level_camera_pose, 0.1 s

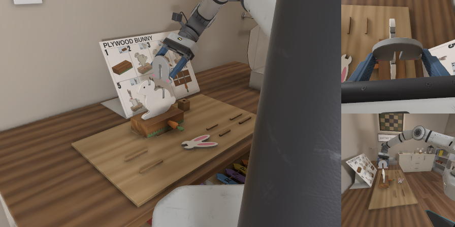R -20 263 860, -59 71 -40, -68 -16 72, 83. Camera 473, 0 45 89, 100 -1 0
R495566465441571460432484572083

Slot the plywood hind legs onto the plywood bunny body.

R496570465441570459432485572073
